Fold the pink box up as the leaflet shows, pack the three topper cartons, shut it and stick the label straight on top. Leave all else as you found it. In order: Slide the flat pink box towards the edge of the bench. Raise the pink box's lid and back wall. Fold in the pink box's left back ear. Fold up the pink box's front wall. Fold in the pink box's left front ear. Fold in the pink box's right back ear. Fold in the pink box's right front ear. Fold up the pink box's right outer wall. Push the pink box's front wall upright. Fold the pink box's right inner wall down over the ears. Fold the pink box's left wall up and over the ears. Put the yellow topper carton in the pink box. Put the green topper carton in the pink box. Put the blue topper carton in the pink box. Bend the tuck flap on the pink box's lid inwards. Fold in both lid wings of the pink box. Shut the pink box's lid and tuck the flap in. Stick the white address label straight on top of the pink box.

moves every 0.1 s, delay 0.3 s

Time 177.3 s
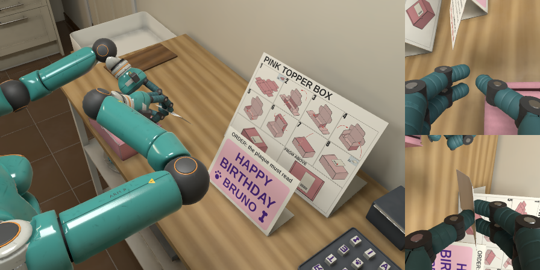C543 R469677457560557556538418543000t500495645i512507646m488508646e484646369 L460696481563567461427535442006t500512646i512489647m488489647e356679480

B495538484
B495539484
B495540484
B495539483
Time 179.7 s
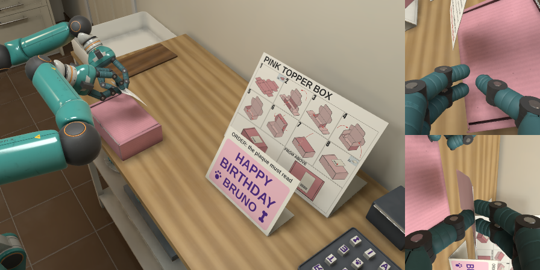C543 R433677484570557542546418534000t500495645i512507646m488508646e429646394 L430696509553567448416535459006t500512646i512489647m488489647e327679529

R499516501500499500500
R498516500501498500500i500490495
R497516499
R496515498500499499500
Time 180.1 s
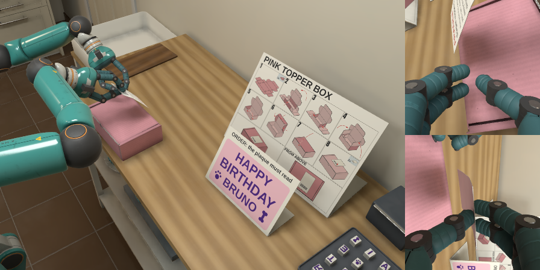C543 R433680484570557543546418535000t500495645i512507646m488508646e429647394 L430696509553567449416535459006t500512646i512489647m488489647e327679529

R493515496501499499500
R490516493501500499500 L501500498
R490516491502500498500e499509498 L507501489
R491516492502500497500 L513502480
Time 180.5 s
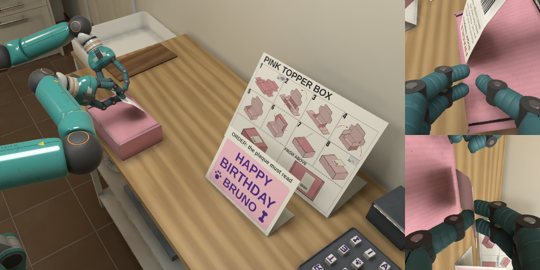C543 R432687483569557545545418535000t500495645i512507646m488508646e429653393 L430696509553567449416535459006t500512646i512489647m488489647e327679529

R493517493502500497500 L516502475
R493519494502500498500 L517503474
R494519495502500498500 L516505475
R495518496502500497500 L515508477
